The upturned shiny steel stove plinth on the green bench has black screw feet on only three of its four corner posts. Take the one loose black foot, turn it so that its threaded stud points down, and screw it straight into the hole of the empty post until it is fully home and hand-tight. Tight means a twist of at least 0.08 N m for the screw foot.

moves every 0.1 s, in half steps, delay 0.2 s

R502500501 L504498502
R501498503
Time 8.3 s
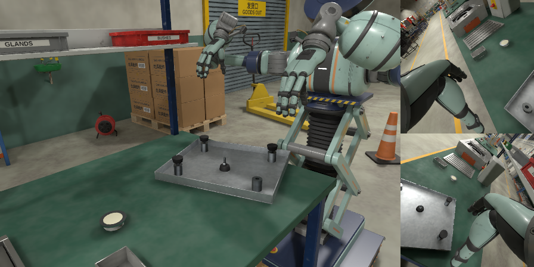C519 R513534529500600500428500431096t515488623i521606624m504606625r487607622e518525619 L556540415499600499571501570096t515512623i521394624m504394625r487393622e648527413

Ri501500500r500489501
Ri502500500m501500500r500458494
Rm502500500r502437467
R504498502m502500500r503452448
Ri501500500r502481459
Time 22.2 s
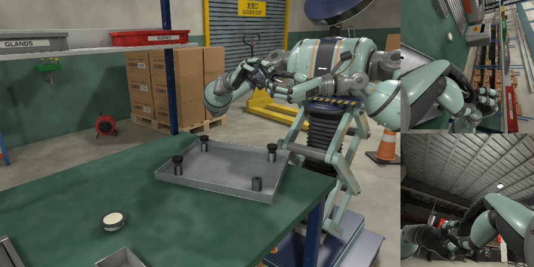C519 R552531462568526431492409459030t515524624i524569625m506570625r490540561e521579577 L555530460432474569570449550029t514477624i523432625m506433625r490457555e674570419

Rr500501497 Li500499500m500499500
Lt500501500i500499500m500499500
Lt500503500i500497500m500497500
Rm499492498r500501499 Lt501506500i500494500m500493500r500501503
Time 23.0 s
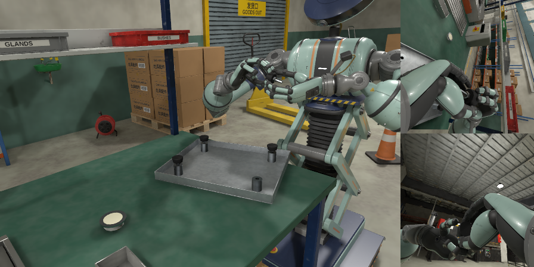C519 R552531462568526431492409459030t515524624i524568625m506569625r490542557e521579577 L555530460432474569570449550044t514483624i524425626m506424626r490459560e674570419

R476496520503498508500 L534508474r500500503
R474510510510492518500 L551512462e571470493
R479526493514488526500 L564512457e590458495
R486536478516488532500 L573510456e597450500
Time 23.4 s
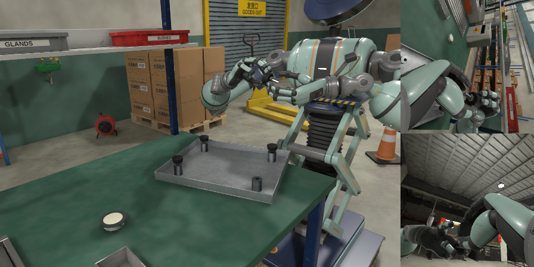C519 R549531465567530432496410457030t515524624i524568625m506569625r490543556e519575579 L559532456432474569570448550043t515482624i524424626m506424626r490460565e684567418

R491540472516488532500t501516496 L577506462
R494542471517488530500t501518496i499492498m500491497 L581504467
R494540471517488530500t502520495i499490498m500490497 L581504471
R496536474515488529500t502521494 L573502474
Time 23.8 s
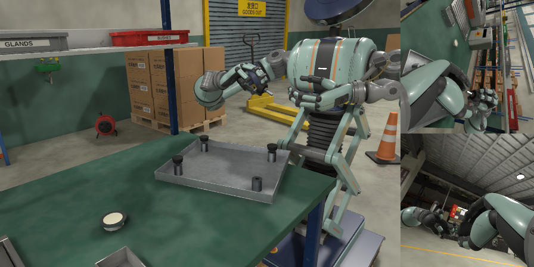C519 R545540460564552444520417447030t515524624i524568625m506569625r490543556e515567572 L575534446432474569570448550043t515482624i524424626m506424626r490460566e708554420

R496532476514490526500m500489496 L568502476
R497530479513492524500 L565500479
R498526481511494520500 L553500485
R499524484509494519500 L546500490501502503500
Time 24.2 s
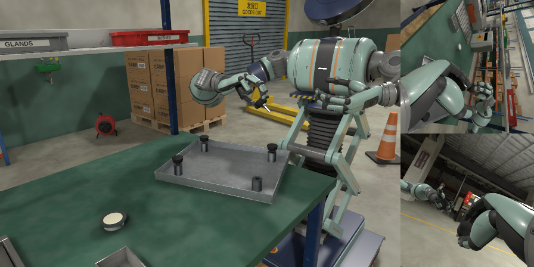C519 R544549455557569456540430441030t515524624i524568625m506569625r490543556e514561564 L589535440432475568569448550043t515482624i524424626m506424626r490460566e724543427

R499524484509492519500 L544500491
R498528479512490521500 L541500492501502503500
R499534473514490526500e506466443 L539498496
R498540471517490530500 L531496499e507512508
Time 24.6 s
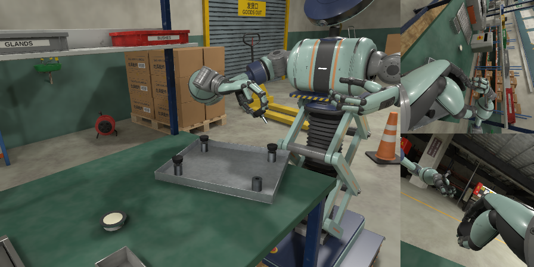C519 R543555451549580464553441439029t516524624i524568625m506569625r490543556e514557557 L596535437432474569570449549043t515482624i524424626m506424626r490460566e729543431

R498542471516488532500
R498542471516488532500
R498544471516488532500 L512498508
R498546471516488532500
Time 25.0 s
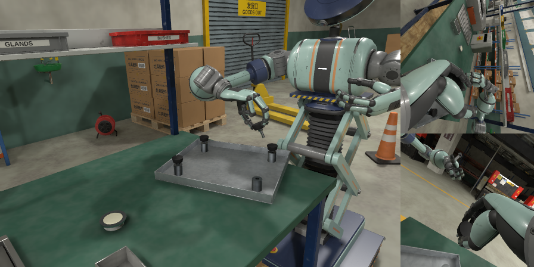C519 R541564446535591477567459438029t516524624i524568625m506569625r490543556e515551549 L599535436433474569571449549043t515482624i524424626m506424626r490460566e731545433

R499548473516488532500
R501546478515488529500
R502544486513490524500t501520495
R503536493510494518500
